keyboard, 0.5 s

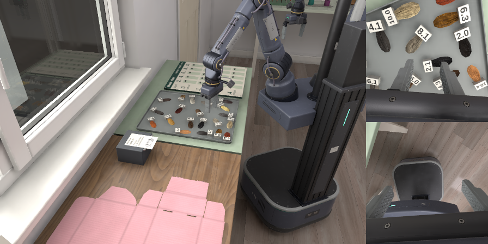R 627 574 1679, 0 100 0, 94 0 35, 110. L 126 719 1137, 1 100 0, -63 1 -78, 42. Base. Camera 815, 0 58 82, 100 0 0

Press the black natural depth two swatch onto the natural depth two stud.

R> a1 L> a6 f30 s74 q26
